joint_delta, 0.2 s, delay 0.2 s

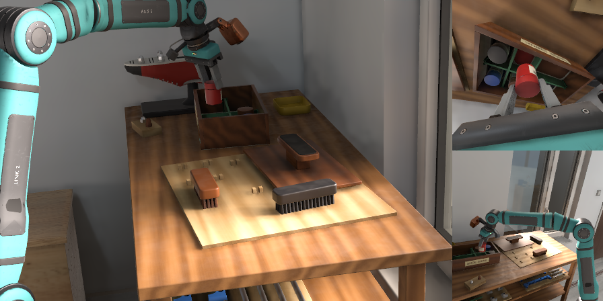R joints -16 13 85 -4 64 12, 833 204 956, 30 2 -95, -8 100 0, 46. Base. Camera -364 -1482 1472, 56 76 -33, 79 -61 -7

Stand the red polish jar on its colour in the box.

R501501521499478501492 B500500500
